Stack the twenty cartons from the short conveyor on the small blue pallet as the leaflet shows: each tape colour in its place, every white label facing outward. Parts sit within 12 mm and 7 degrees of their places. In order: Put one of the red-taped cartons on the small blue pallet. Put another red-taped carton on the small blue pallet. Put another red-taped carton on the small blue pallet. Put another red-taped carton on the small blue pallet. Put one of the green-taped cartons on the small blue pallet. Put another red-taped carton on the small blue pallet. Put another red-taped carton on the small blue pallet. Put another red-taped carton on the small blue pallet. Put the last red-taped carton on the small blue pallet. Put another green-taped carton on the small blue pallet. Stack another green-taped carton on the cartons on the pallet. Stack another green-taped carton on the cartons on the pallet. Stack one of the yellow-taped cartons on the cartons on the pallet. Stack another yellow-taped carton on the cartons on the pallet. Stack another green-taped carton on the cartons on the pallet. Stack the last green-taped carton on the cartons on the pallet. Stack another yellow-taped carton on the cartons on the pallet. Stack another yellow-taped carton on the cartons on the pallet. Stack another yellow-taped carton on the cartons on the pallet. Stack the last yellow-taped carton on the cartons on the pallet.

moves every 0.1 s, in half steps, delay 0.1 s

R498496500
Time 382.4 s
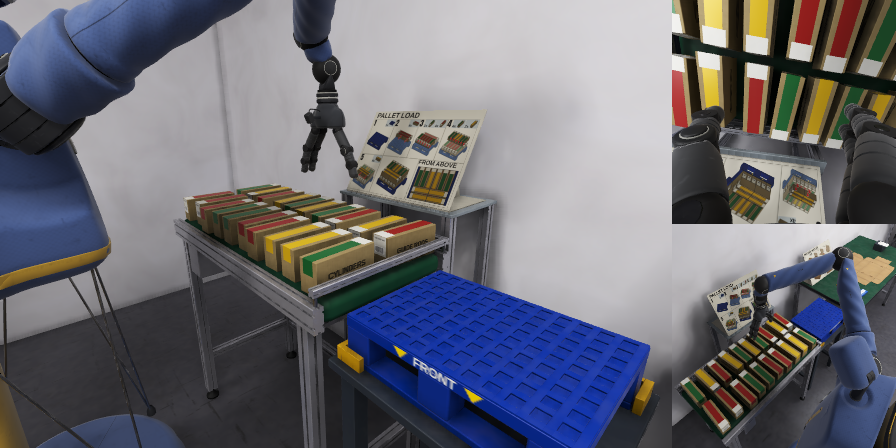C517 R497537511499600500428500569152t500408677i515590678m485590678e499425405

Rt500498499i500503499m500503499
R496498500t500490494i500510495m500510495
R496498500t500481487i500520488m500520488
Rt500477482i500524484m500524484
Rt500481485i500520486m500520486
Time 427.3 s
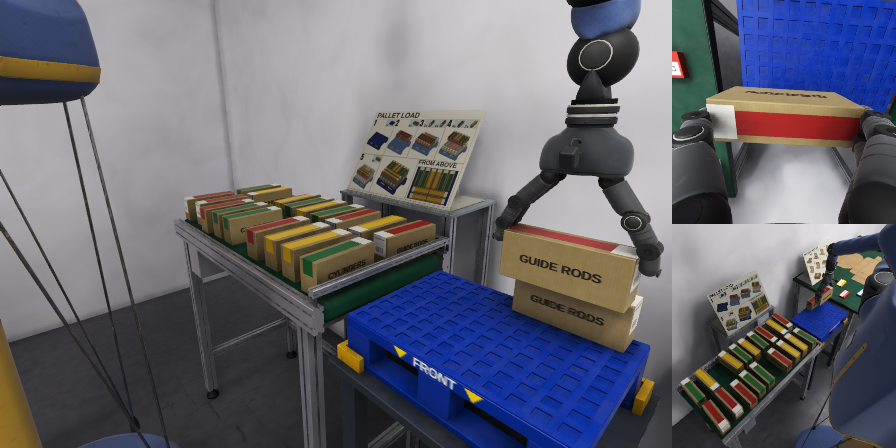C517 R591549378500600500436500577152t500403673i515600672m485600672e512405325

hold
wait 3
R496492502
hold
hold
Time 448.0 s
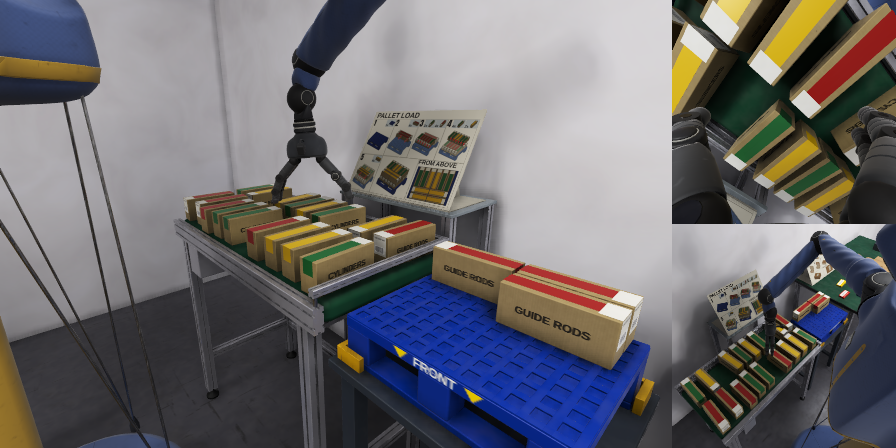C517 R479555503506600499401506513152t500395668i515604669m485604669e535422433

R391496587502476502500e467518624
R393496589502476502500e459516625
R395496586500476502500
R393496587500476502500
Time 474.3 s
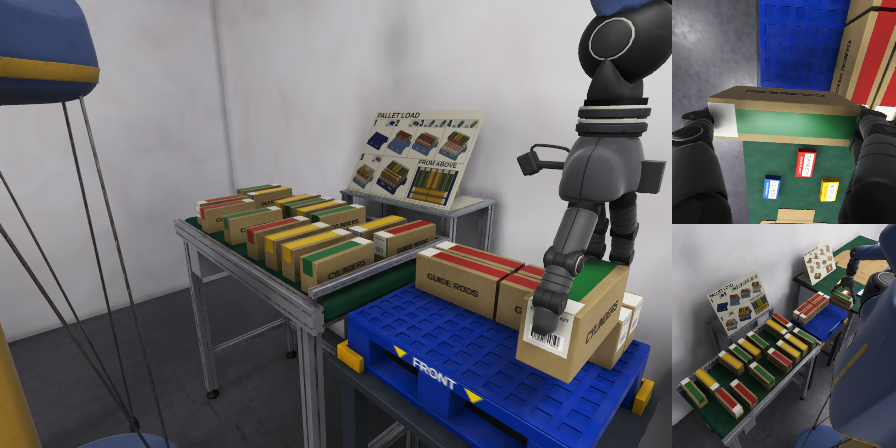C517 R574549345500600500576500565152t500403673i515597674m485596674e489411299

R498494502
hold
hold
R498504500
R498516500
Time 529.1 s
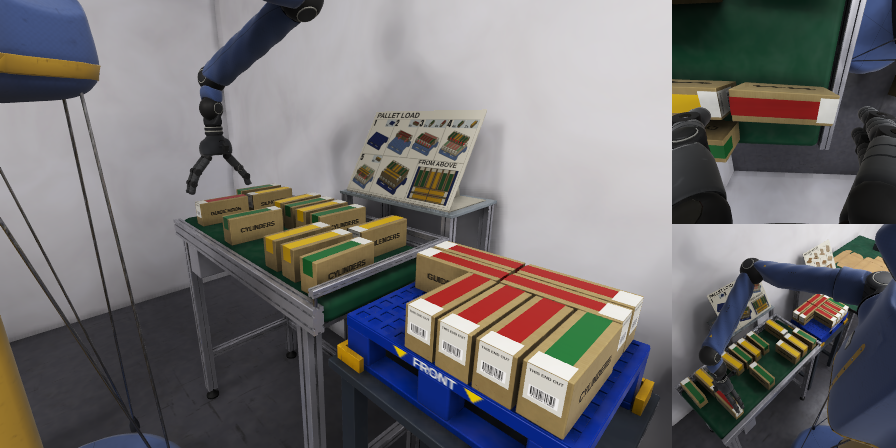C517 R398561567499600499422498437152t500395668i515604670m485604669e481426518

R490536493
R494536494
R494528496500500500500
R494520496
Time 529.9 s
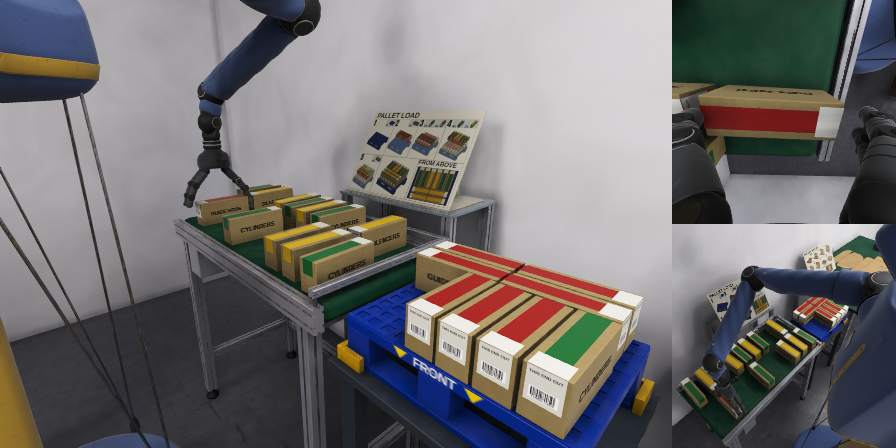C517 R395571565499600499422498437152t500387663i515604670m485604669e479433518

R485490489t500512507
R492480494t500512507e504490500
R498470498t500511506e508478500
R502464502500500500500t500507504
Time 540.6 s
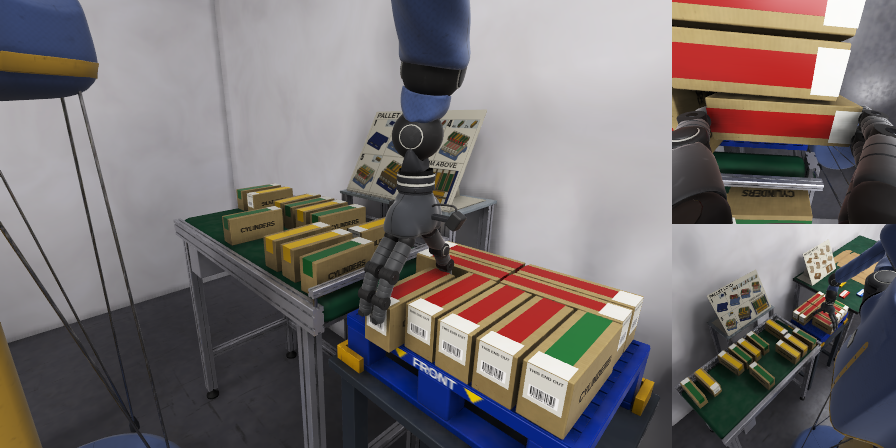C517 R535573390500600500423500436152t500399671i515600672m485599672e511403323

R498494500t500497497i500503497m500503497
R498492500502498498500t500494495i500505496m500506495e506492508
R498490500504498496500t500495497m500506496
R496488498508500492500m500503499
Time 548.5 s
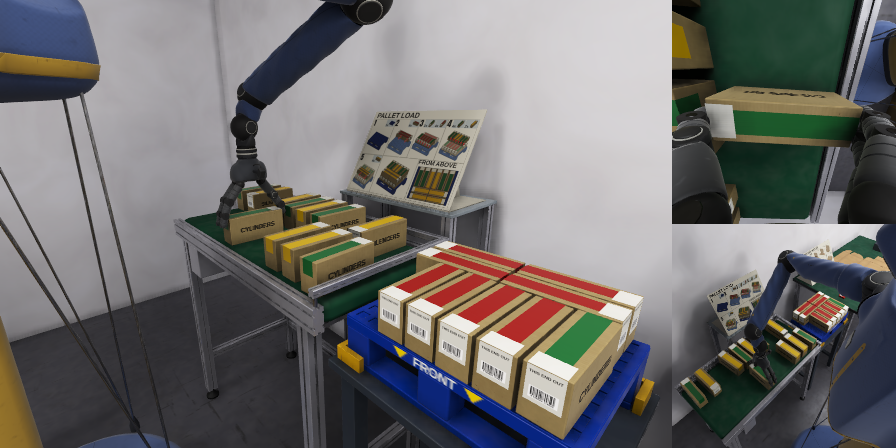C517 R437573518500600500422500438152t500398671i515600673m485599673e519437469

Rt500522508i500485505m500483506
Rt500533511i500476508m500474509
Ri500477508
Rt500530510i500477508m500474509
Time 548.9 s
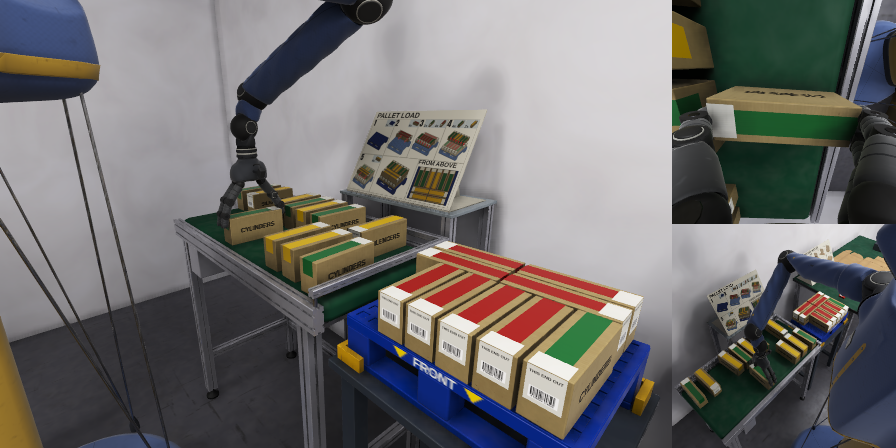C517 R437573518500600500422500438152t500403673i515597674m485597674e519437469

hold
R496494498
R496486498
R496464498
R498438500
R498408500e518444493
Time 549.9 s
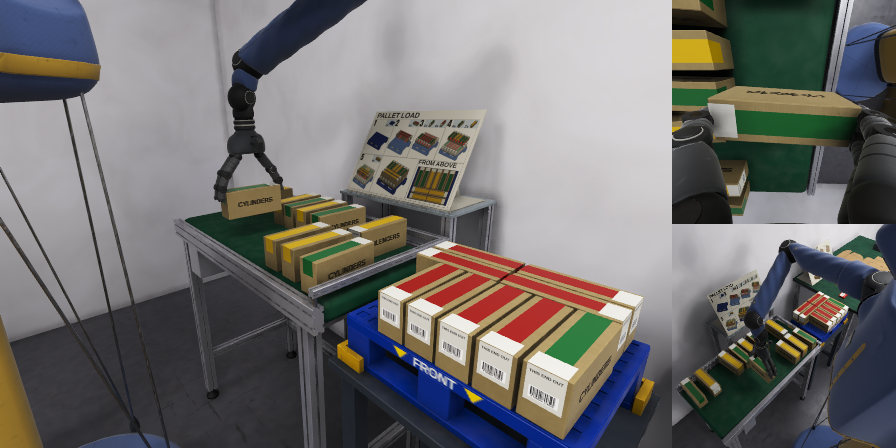C517 R439548516500600501419500442152t500403673i515597674m485597674e525421464

R549450445498546500500
R562474430498558500500e538480394
R571490422500566500500e535484378
R573498417500570500500
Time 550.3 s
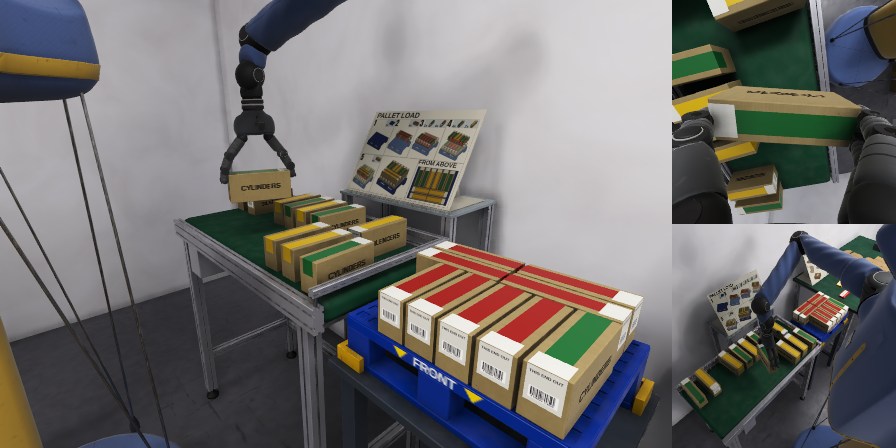C517 R450540504500600500403500475152t500403673i515597674m485597674e533416443

R575498415498570500500
R575498415498570500500
R573500415500570500500
R571500414500570498500e505486353
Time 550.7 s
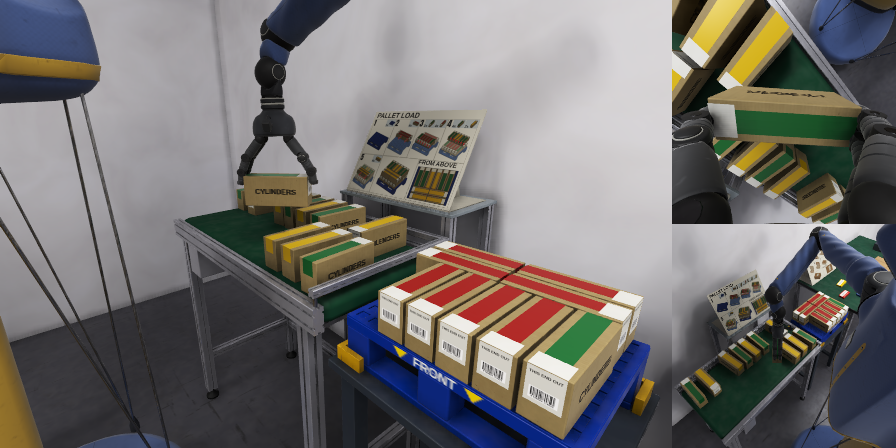C517 R467541487500600500404499527152t500403673i515597674m485597674e538415412

R569498412500568498500e495482358
R565498410500568500500e485486355
R562500404500570500500e479486349
R560498404500570500500e471482355
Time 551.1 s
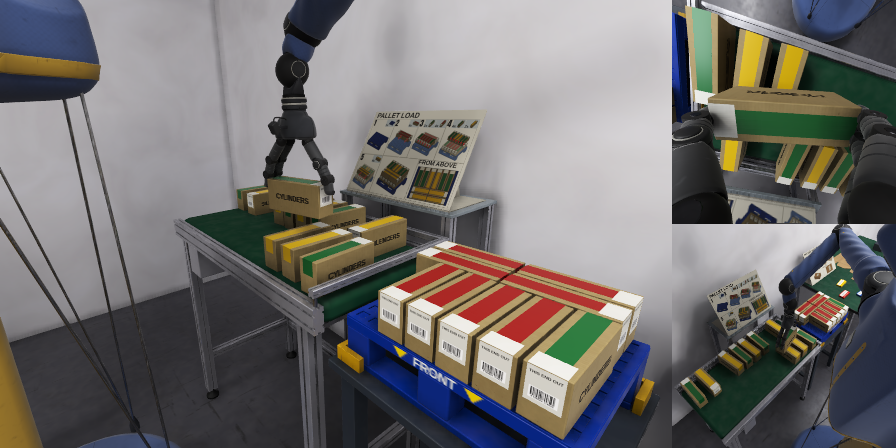C517 R482541468500600501429499571152t500403673i515597674m485597674e536411382

R560498404500570500500
R558498404500570500500
R558498402498568498500
R558498400498570498500
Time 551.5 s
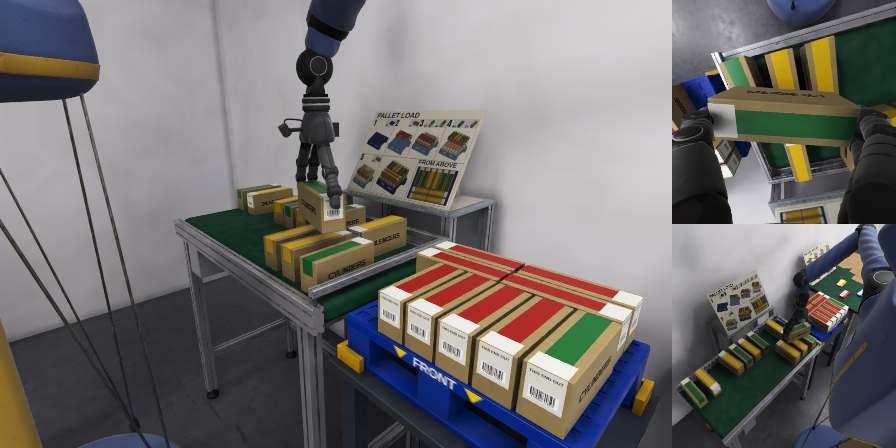C517 R496542448500600501474499597152t500403673i515597674m485597674e528407354

R558498402500572500500t500528509i500477508m500473509
R558498402500570500500e439482385
R558500402500570500500e438486396
R558500404500568498500e438488408
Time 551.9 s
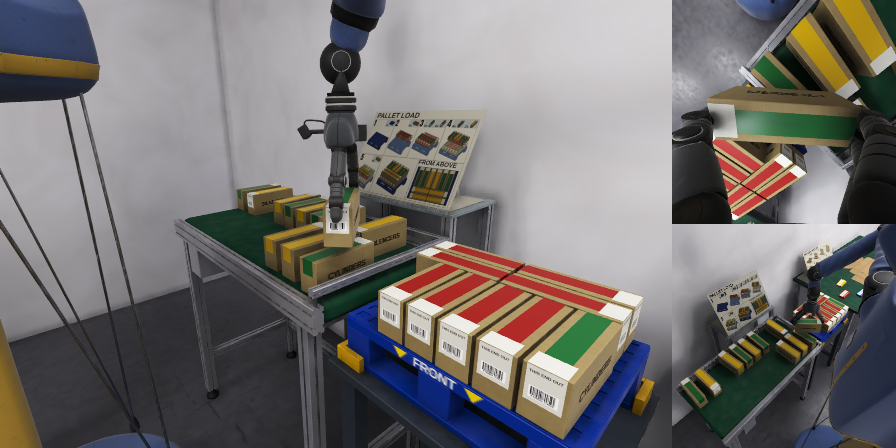C517 R509543427500600500526500597152t500403673i515596674m485596674e516404331

R556502406500566498500
R547506419500558498500
R538510434500548500500
R527512452500534500500
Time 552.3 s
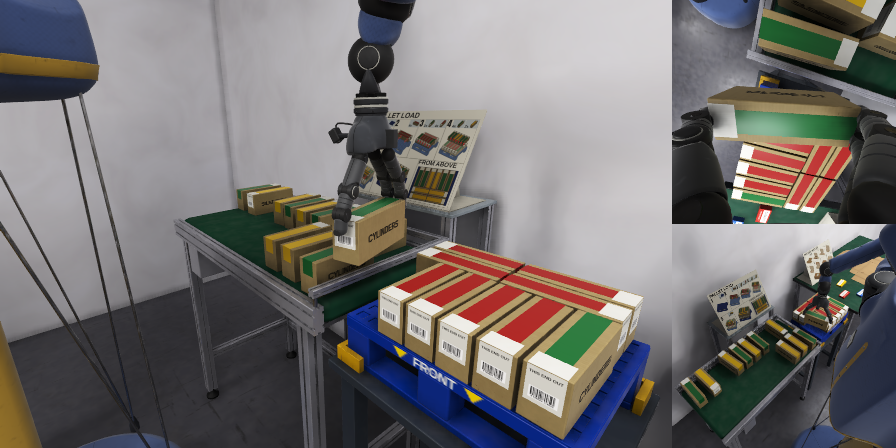C517 R521545409500600500566500575152t500403673i515596674m485596674e507401317

R518512471500522498500e489506485
R507512488500510498500
R500508496
R498502500
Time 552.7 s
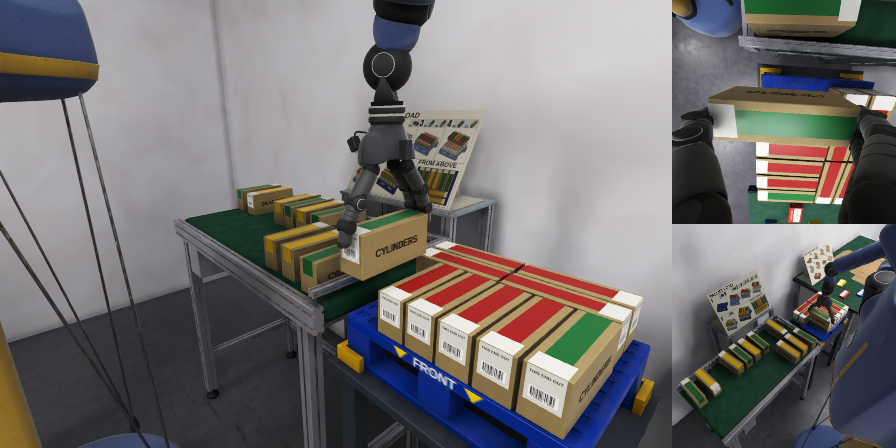C517 R524548403500600500576500564152t500403673i515596674m485596674e505401315

hold
R496496500500500500500
hold
hold
hold
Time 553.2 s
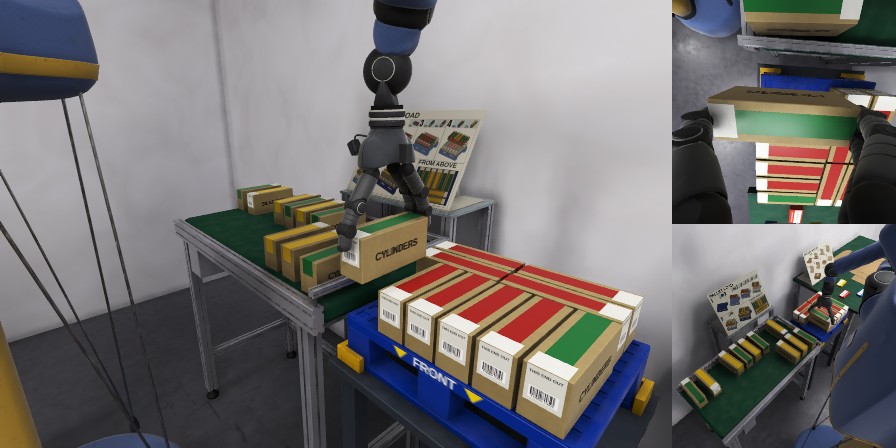C517 R524549403500600500576500565152t500403673i515596674m485596674e505401316

R498504500e504514502
R498518500500502500500e506516506
R498538500e517514517
R498552500500502500500e524506531
R500564498e528510536
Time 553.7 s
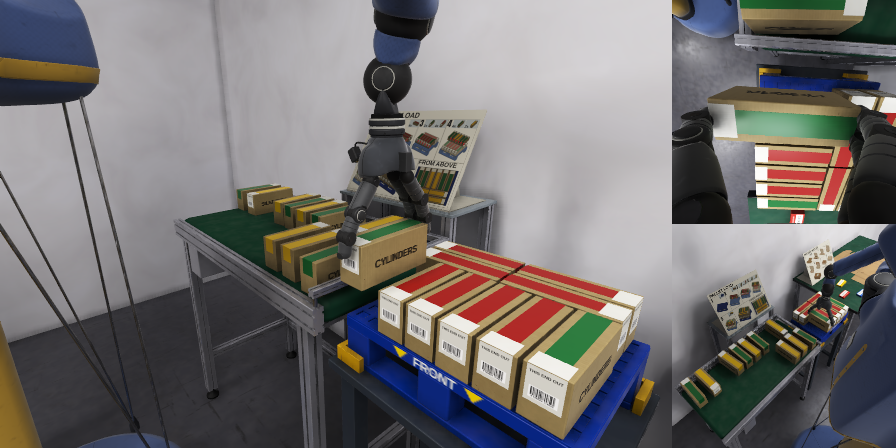C517 R524555404500600500577500564152t500403673i515596674m485596674e508404319

R500566496
R502556494e530502540
R502538494e528492540
R500526494e522494529
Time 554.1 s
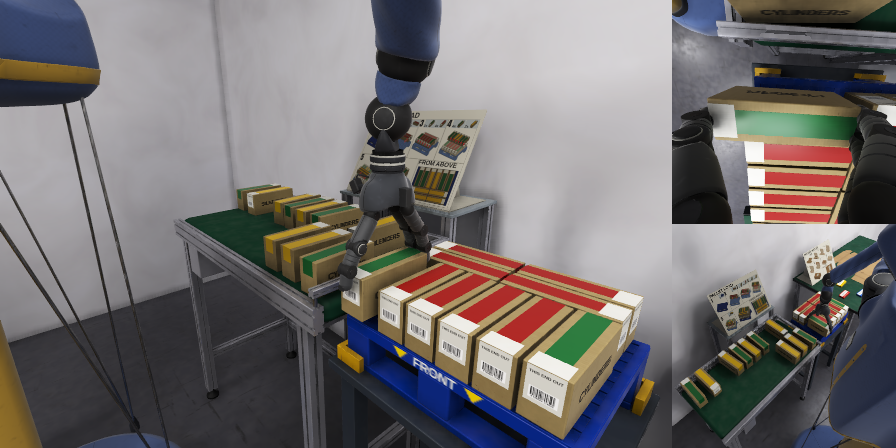C517 R525569403500600500577500564152t500403673i515596674m485596674e515404328

R500516496
R500508498
R498500498500502500500
R498500498
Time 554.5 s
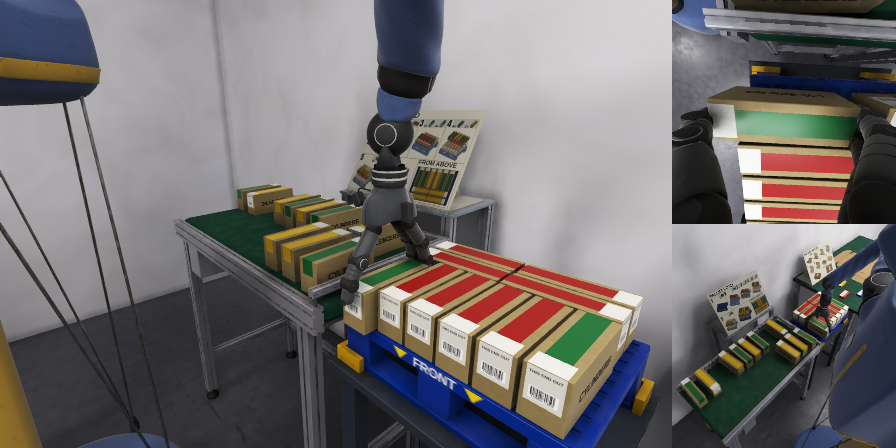C517 R525573402500600500577500563152t500403673i515596674m485596674e516405331

hold
hold
R496500498t500514505i500489504m500487505
R496498498t500501500i500500501m500500501
Rt500499499i500502499m500502499
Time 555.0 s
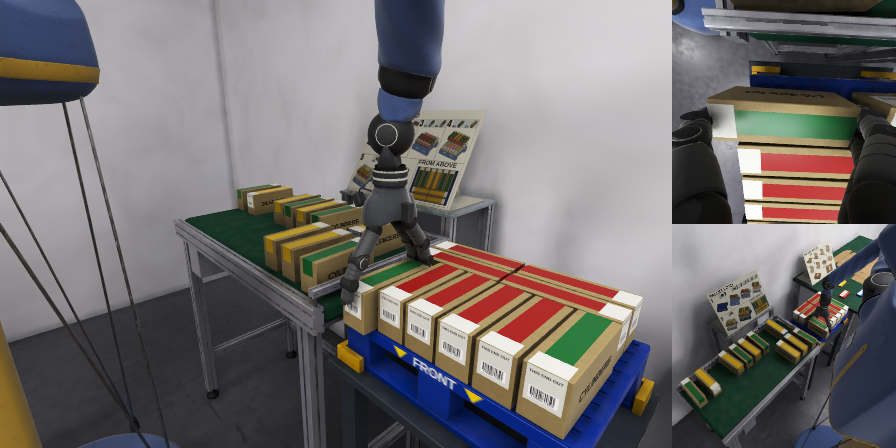C517 R526573402500600500578501563152t500401672i515597673m485597674e516405331

Rt500498499i500502498m500502498
R496496498t500497498i500502498m500502498
R496492498t500494496i500505496m500505496
R496490498504500496500t500493496i500508495m500506496
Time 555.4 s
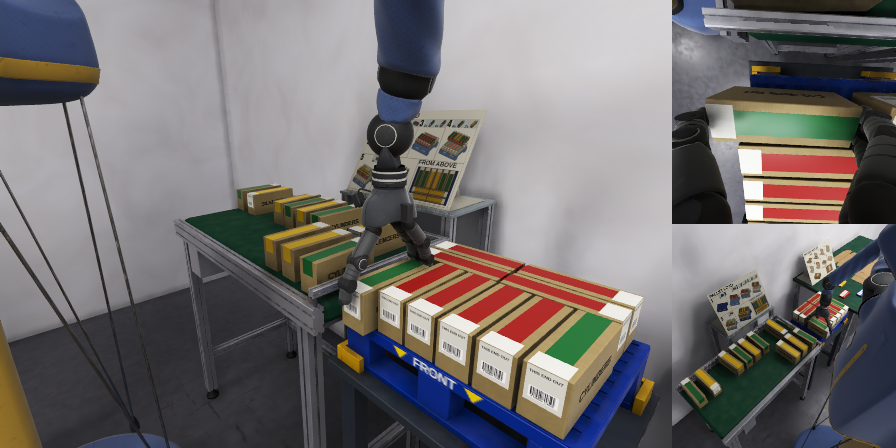C517 R525573402500600500578500563152t500397669i515601671m485602671e516404330

R498490500506500492500
R498486500509500487500t500498499i500502499
R498484500511500485500
R504486504511500487500
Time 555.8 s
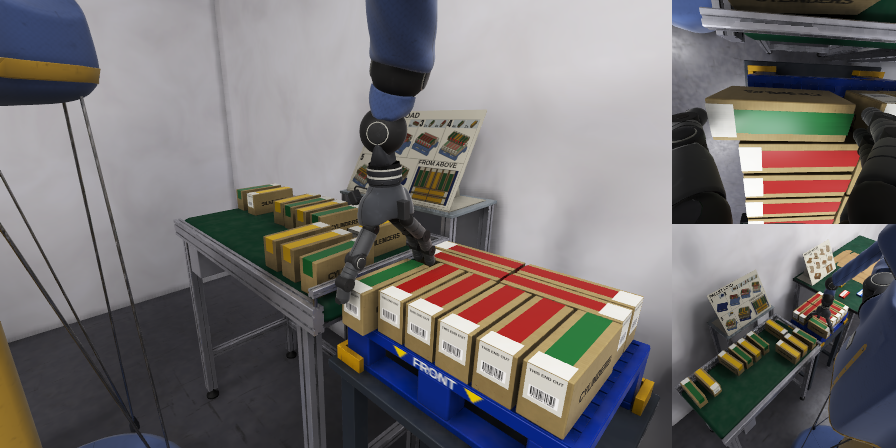C517 R525571402507600506577491563152t500392666i515606668m485606668e512402325

R515490513
R523494521504500498500
R526496525502500498500e509510511
R523498521
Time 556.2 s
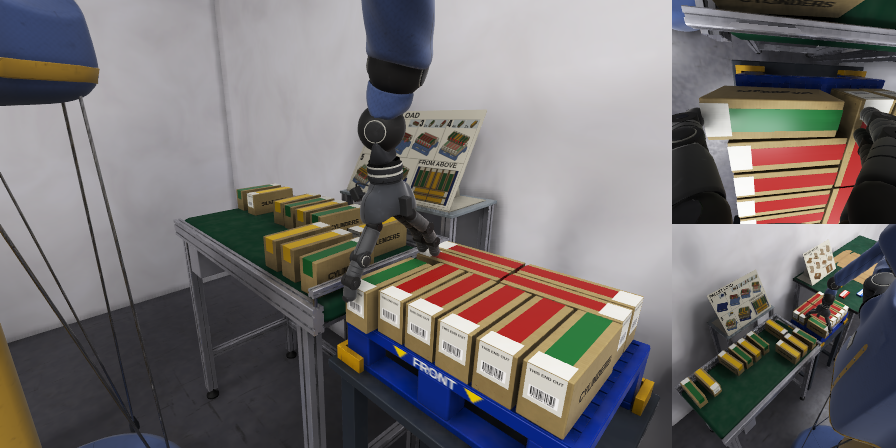C517 R530570406511599509577486562152t500392666i515606668m485606668e512403324

R515496515
R502492504
R494486496
R490474493t500501501
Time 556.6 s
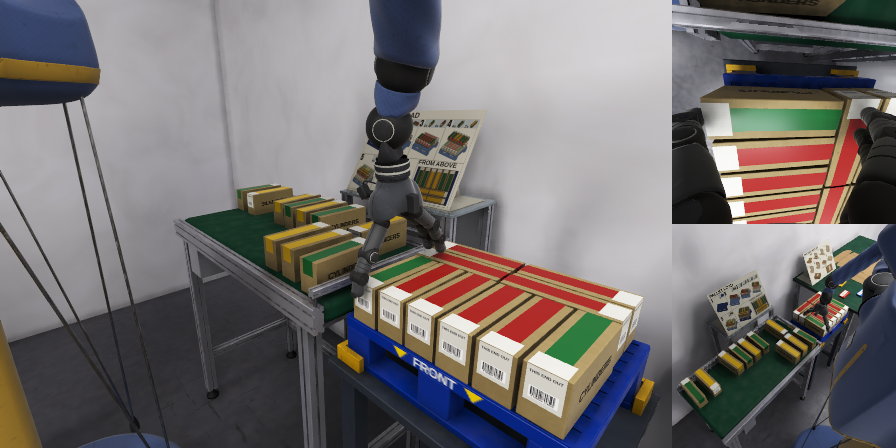C517 R532569407511599509577486562152t500392666i515606668m485606668e512403325

R490468493
R492474494
R496484498
hold
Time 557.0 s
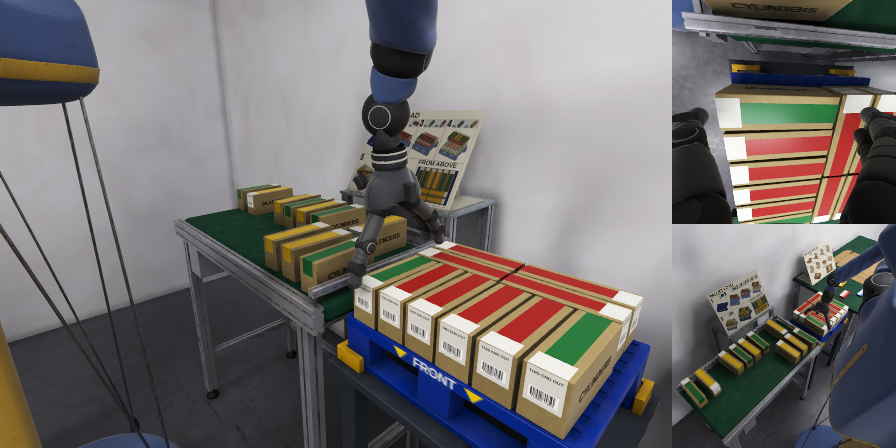C517 R531564406511599509577486562152t500393667i515606668m485606668e510401321

hold
hold
R496486500498500502500
R494474502
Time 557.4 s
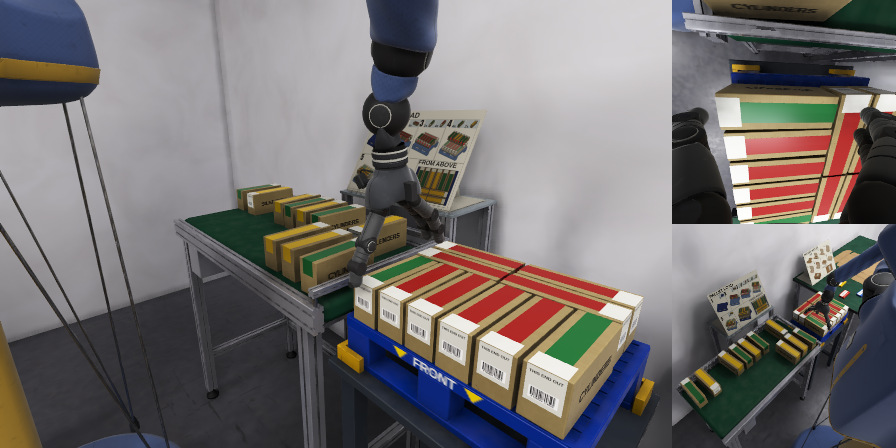C517 R531563407510599509577487562152t500393667i515606668m485606668e509401321

R483464517496500504500e498504498
R468460534494498506500
R446466561492496508500
R427480583492494508500
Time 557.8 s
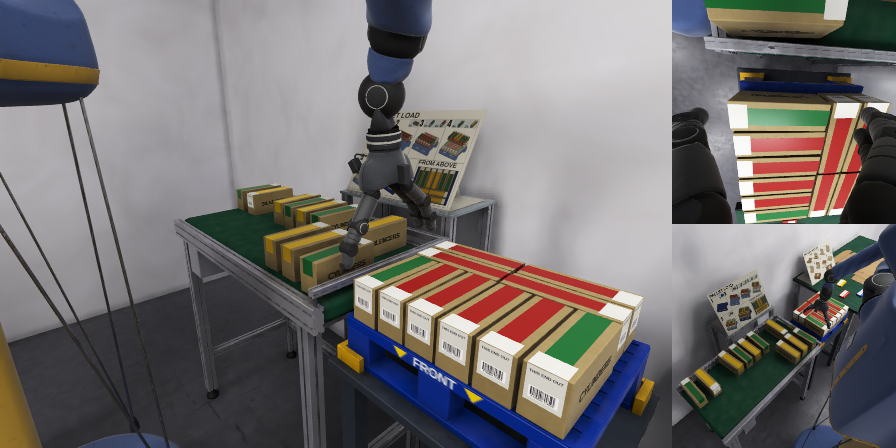C517 R524556413506600506577491564152t500393667i515606668m485606668e511402323

R416492597492494508500
R414498599492494506500
R427504583494494506500
R445508559496496504500
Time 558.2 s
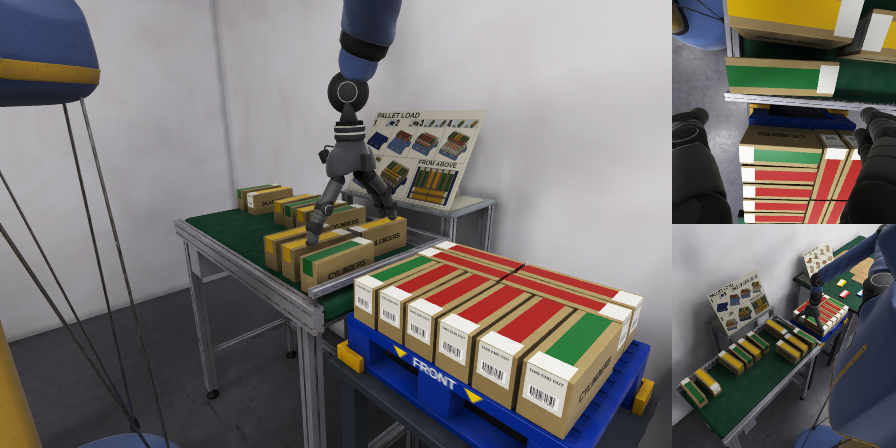C517 R507556432502600501574498567152t500393667i515606668m485606668e524407343

R466510532
R483510511498500502500
R494508500
hold
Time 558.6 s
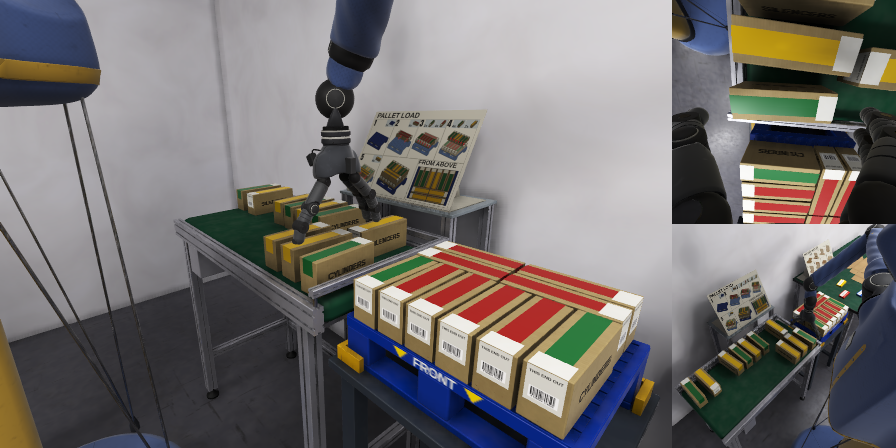C517 R503559436500600500574500568152t500393667i515606668m485606668e527410351

R498498500
hold
hold
hold
R496506498
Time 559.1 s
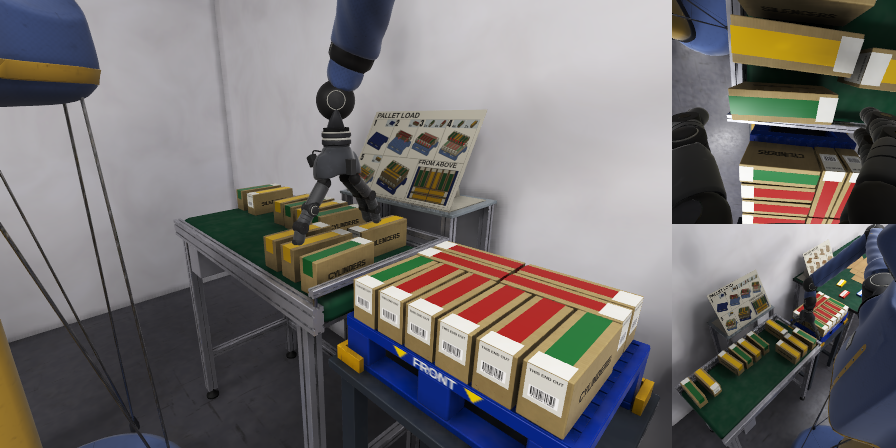C517 R503559437500600500574500568152t500393667i515606668m485606668e527410351

R496516498500498500500
R496530500
R496540502
R496546500
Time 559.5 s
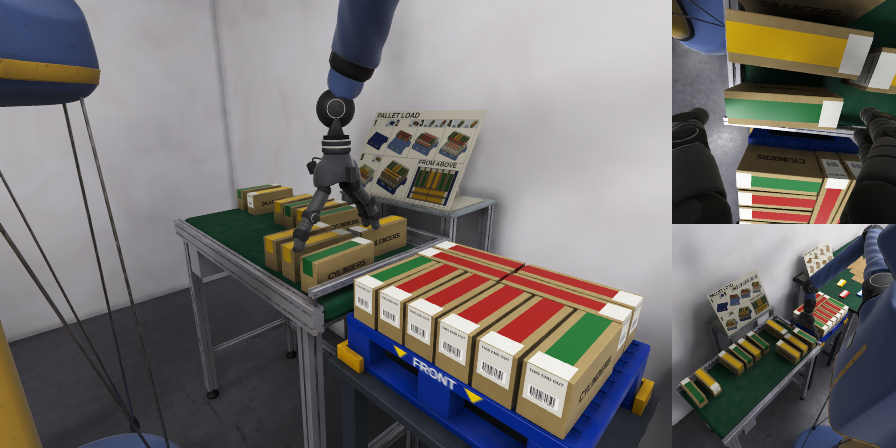C517 R503565437500600500573501568152t500393667i515606668m485606668e529411356

R498544498
R498532498
R498518498
R496506500
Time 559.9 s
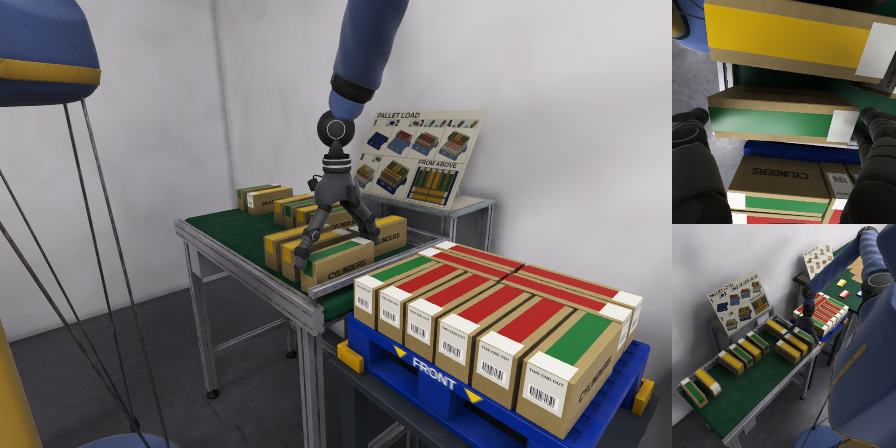C517 R503573437500600500573501568152t500393667i515606668m485606668e530414360

hold
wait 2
R498498498t500509506i500493505m500492505
R498500498t500513509i500489508m500489508
Rt500513508i500489508m500489508
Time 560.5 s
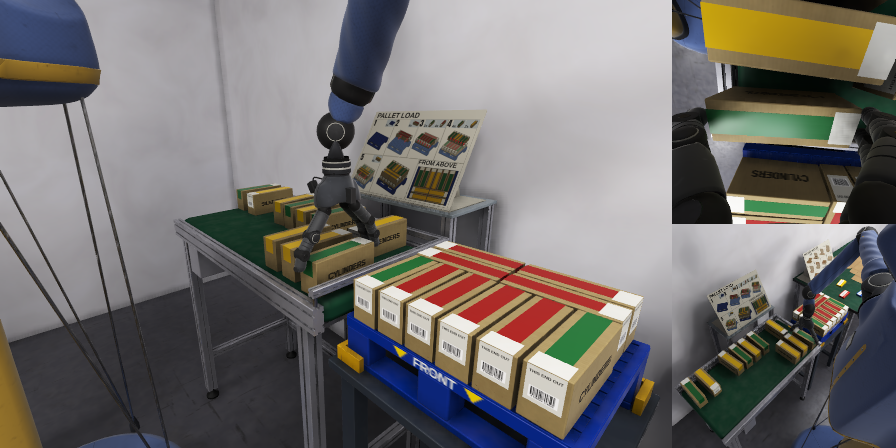C517 R503573437500600500573500568152t500396670i515603670m485603670e530414360

Rt500500499m500494504
Rt500512505i500491503m500493502
Rt500525509i500482506m500484505
R496500498500500500500t500537512i500475507m500478507
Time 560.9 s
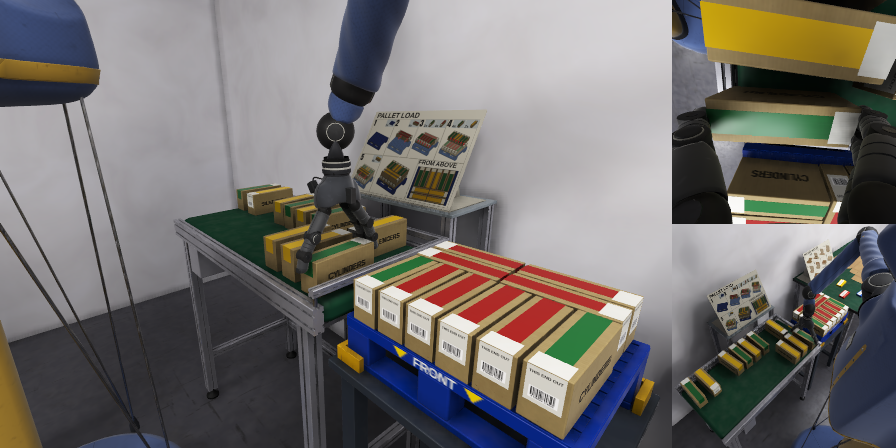C517 R503573437500600500573500568152t500399671i515599673m485599673e530414360

Ri500476508
R498498500m500479508
hold
R500492500i500477508
R500482500
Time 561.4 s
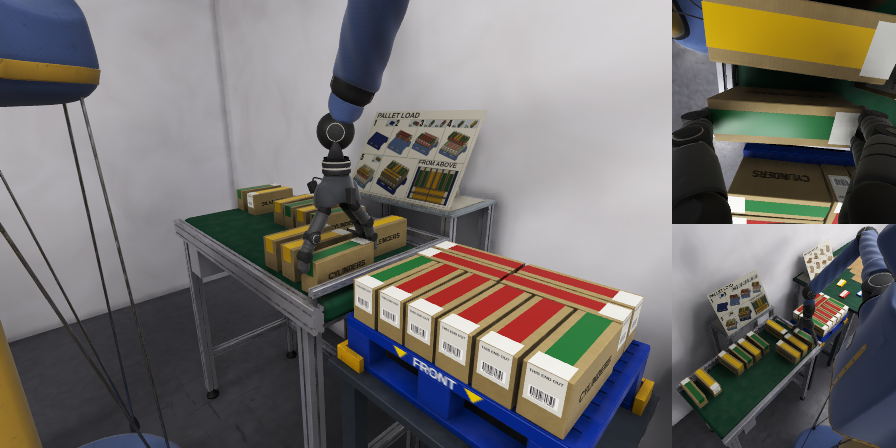C517 R503573436499600500573501568152t500404673i515597673m485597673e530414360

R498460500
R496434500
R498404498t500530509m500477508
R500386496
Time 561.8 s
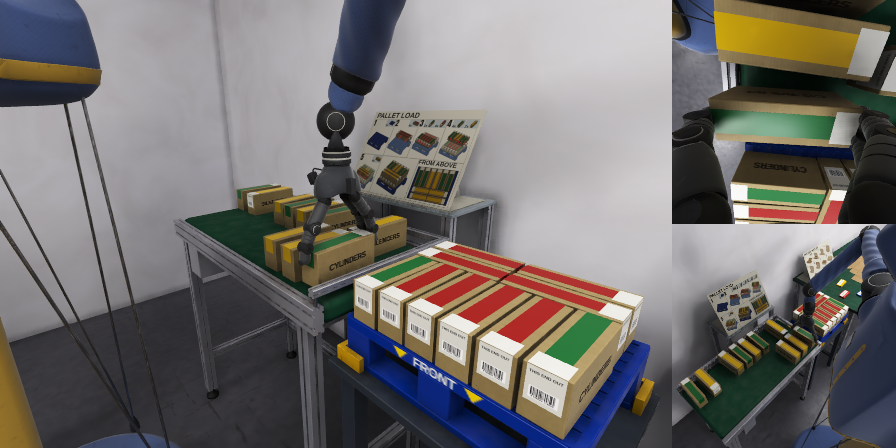C517 R503564437500600500573500568152t500405674i515598673m485598673e528410352

R513388487
R533402476
R558428458
R577448445498502500500
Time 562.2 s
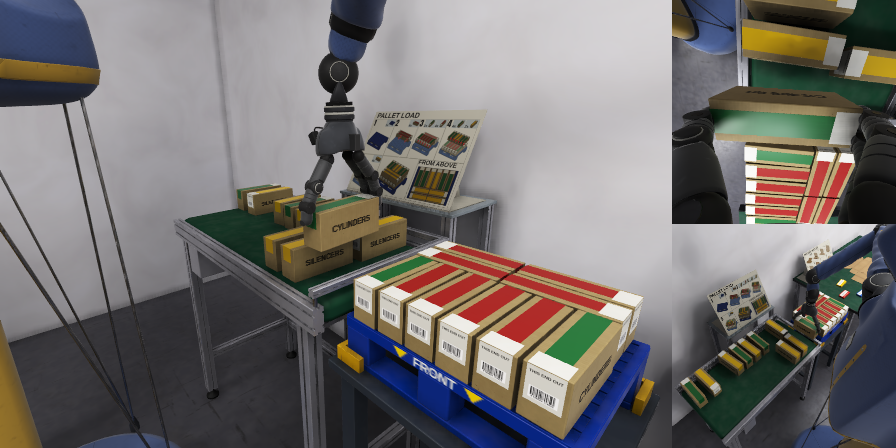C517 R508542433500600501573499568152t500405674i515598673m485598673e520403337

R594468432
R604480426500502500500e449516423
R609484419t500529509i500475509e450524429
R621484415500502498500e454518439
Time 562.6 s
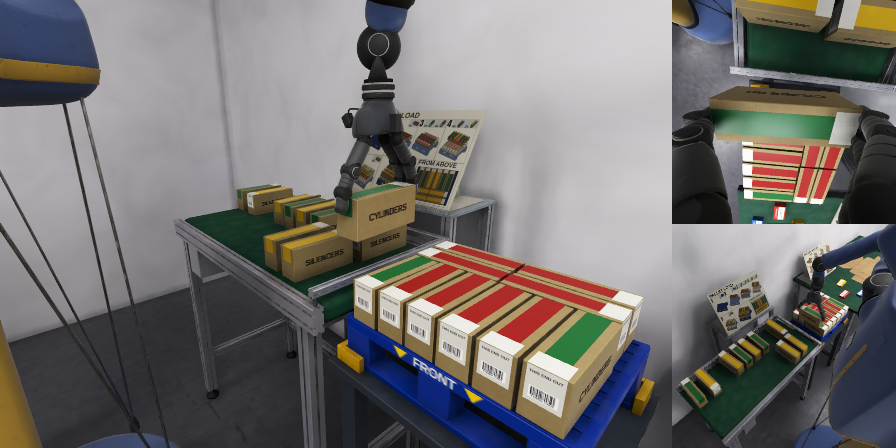C517 R526537420499600500574500568152t500405674i515598673m485598673e511403323

R623484408500504498500e465500456
R613486417e478496473
R608484423e487496485
R609484421498502498500e496498494
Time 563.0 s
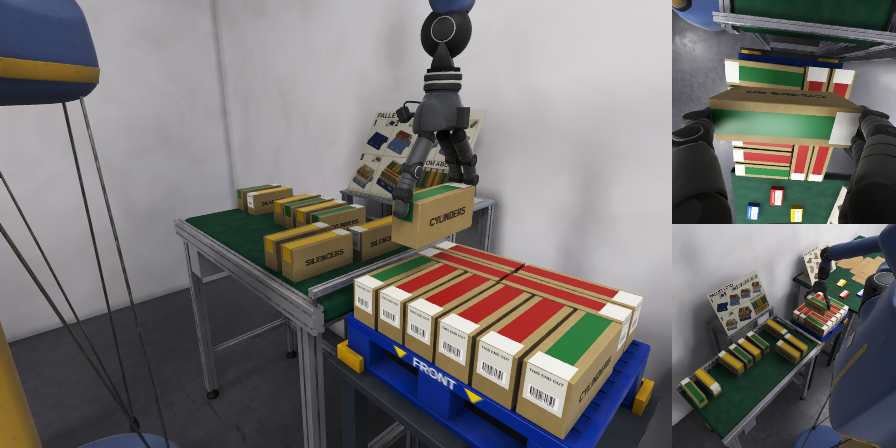C517 R553535402499600501575500566152t500405674i515598673m485598673e505402316

R607484421e504496506
R609484421e509500510
R609484421500502496500
R610484423500504496500
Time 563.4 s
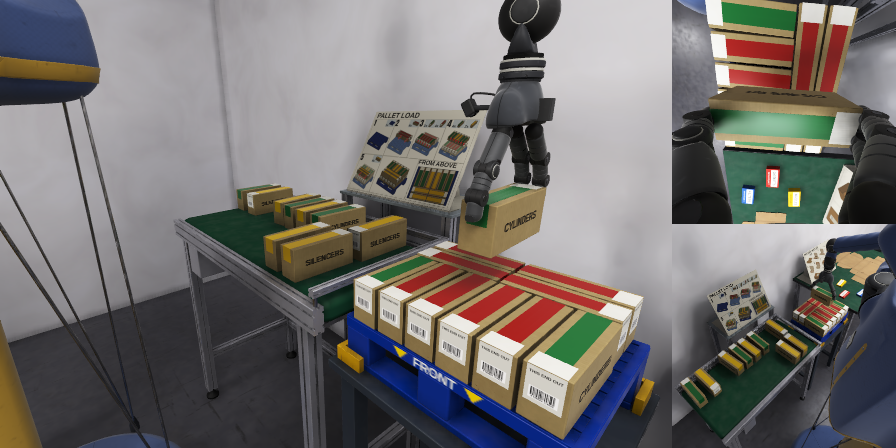C517 R576533386499600501575500566152t500405674i515598673m485598673e506402316

R600486430
R588492439498502498500e532506538
R567498452e530510534
R548500467e526508532
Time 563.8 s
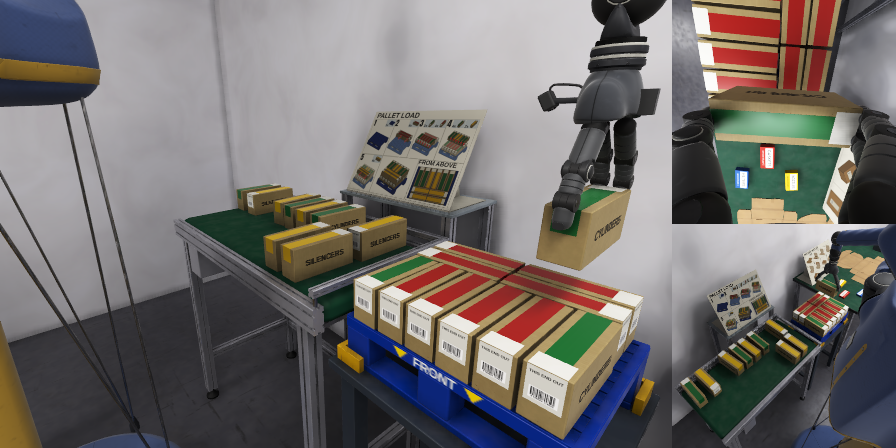C517 R597532371499600501577500564152t500405674i515598673m485598673e510402322

R525504480
R508504492
R498500500
R496498500t500528509i500474509m500476508
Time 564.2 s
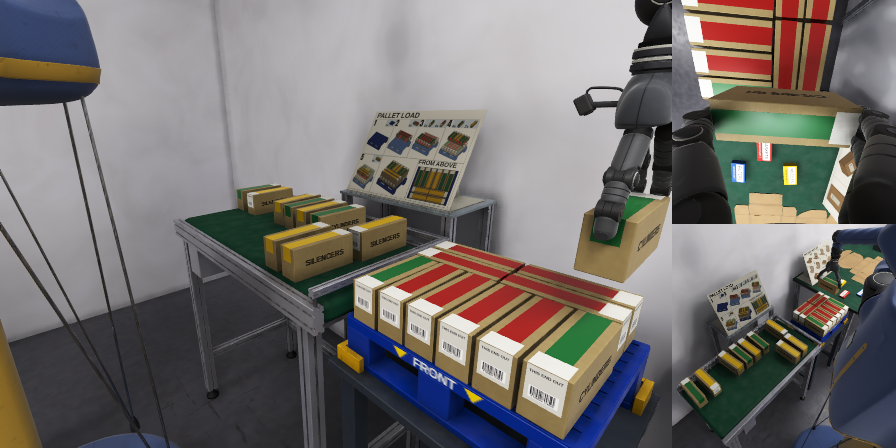C517 R602533368499600500577500564152t500405674i515598673m485598673e512402324

hold
hold
hold
R496502502
